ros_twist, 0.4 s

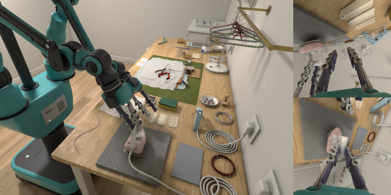R 673 -163 137, 46 0 -89, 89 0 46, 20. L 688 -22 106, 81 -40 -44, 45 90 0, 36. Camera 830 -562 579, -23 77 -59, 95 31 4

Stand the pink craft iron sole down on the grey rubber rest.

right_twist: {linear: {x: 0.130, y: 0.008, z: 0.000}, angular: {x: 0.00, y: -0.01, z: 0.00}}
right_gripper: {position: 0.000}
left_twist: {linear: {x: 0.044, y: -0.074, z: -0.010}, angular: {x: -0.01, y: -0.03, z: 0.31}}
left_gripper: {position: 0.036}
